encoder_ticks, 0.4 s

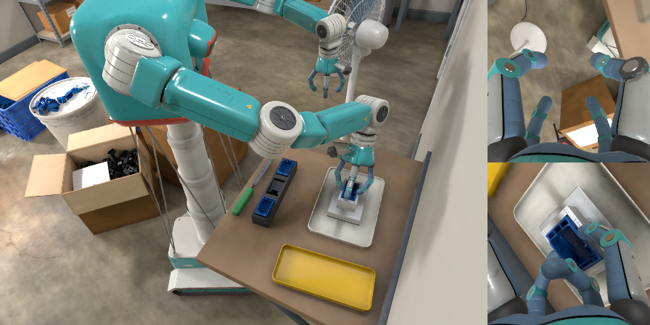R joints 59 25 -62 52 52 -101 -31, 514 -288 83, -18 -43 -89, 35 81 -46, 71, tips 0 -102 103, 22 0 125, 0 -17 79, -22 0 125. L joints 60 27 -61 76 -115 87 -46, 502 120 126, 1 -3 -100, -21 -98 3, 64, tips 0 39 123, 39 0 123, 0 -39 123, -39 0 123. Torso joints 613. Base. Camera 310 -866 813, -9 69 -72, 99 3 -10
2717,2328,1339,2641,2639,902,1700,71,0,-102,103,22,0,125,0,-17,79,-22,0,125,2729,2352,1357,2914,736,3036,1522,64,0,39,123,39,0,123,0,-39,123,-39,0,123,613,0,0,2048

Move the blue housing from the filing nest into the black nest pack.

2720,2342,1345,2669,2644,883,1707,72,0,-102,102,11,0,122,0,-17,80,-11,0,122,2729,2352,1357,2914,736,3036,1522,64,0,38,123,38,0,123,0,-39,123,-39,0,123,613,0,0,2048
